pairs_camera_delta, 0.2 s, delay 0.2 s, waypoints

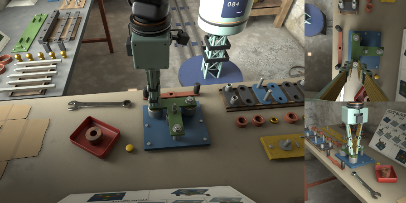R 9 -11 629, 5 65 76, -4 76 -65, 18. Camera 562, -5 -65 -76

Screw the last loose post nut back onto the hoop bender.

position x=+0 y=-1 z=+0 rotation rx=+1.8 ry=+24.9 rz=+29.0 grip=-18
